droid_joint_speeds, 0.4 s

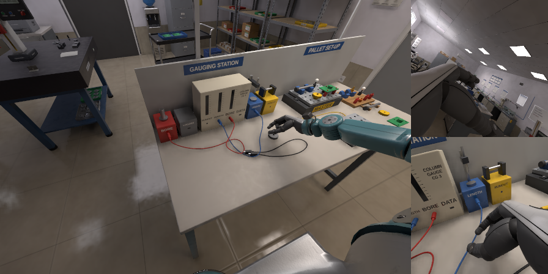R joints 19 79 -38 79 144 -18 -1, 508 -501 67, 38 68 -63, 83 -56 -9, 11, tips 15 29 124, 15 65 125, 6 44 74. L joints 102 127 7 143 88 -93 119, 142 417 635, 99 12 -4, 10 -92 -37, 96, tips 15 12 123, 21 -106 124, 4 -106 125. Torso joints 333. Base. Head -22 45. Camera 135 -31 541, 66 -27 -71, -38 -93 0

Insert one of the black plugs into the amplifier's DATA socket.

[-0.74, -0.41, 1.05, -0.15, 0.14, -0.78, -0.76, 0.89, 0.000, 0.000, 0.000, 0.000, 0.000, 0.000, 0.000, 0.000, 0.000, -0.02, 0.01, 0.02, -0.02, 0.00, 0.01, -0.01, 0.00, 0.000, 0.000, 0.000, 0.000, 0.000, 0.000, 0.000, 0.000, 0.000, -0.006, 0.000, 0.000, 0.000, 0.00, 0.00]
